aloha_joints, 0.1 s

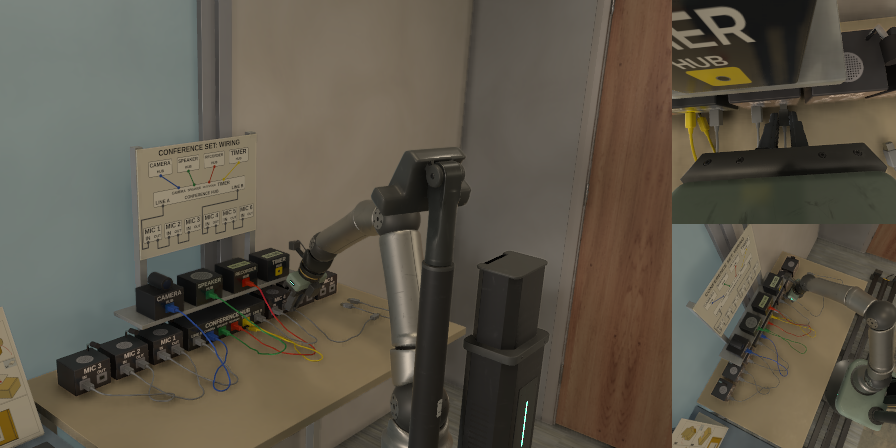R joints 36 24 13 99 13 31 -35, 610 -223 36, 49 0 -87, 0 -100 0, 14. Torso joints 213. Base. Camera -650 1101 806, 62 -73 -28, -76 -65 4
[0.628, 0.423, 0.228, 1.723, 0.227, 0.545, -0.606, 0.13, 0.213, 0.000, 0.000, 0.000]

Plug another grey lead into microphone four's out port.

[0.630, 0.444, 0.241, 1.702, 0.241, 0.525, -0.613, 0.00, 0.213, 0.000, 0.000, 0.000]
